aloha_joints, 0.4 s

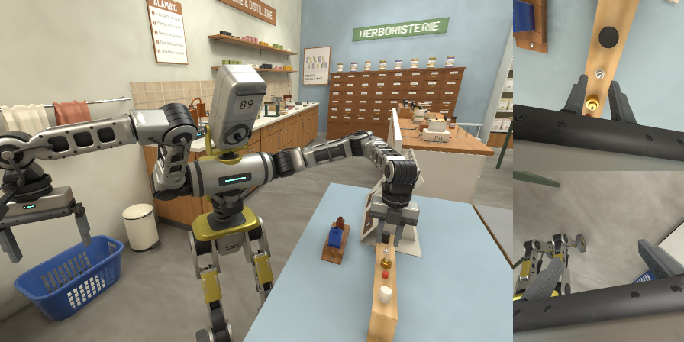R joints 139 -12 100 100 43 85 99, 306 -460 253, 0 0 -100, 0 -100 0, 110. L joints 123 58 -119 93 107 -89 -19, 458 336 126, 0 0 -100, 76 65 0, 31. Torso joints 345. Base. Camera 855 -219 563, -87 35 -35, 38 92 -3
[2.150, 1.010, -2.085, 1.619, 1.866, -1.550, -0.335, 0.29, 2.428, -0.217, 1.748, 1.739, 0.742, 1.490, 1.731, 1.00, 0.345, 0.000, 0.000, 0.000]

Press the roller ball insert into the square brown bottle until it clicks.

[2.088, 1.029, -2.096, 1.642, 1.825, -1.486, -0.330, 0.26, 2.428, -0.216, 1.748, 1.739, 0.742, 1.490, 1.731, 1.00, 0.345, 0.000, 0.000, 0.000]
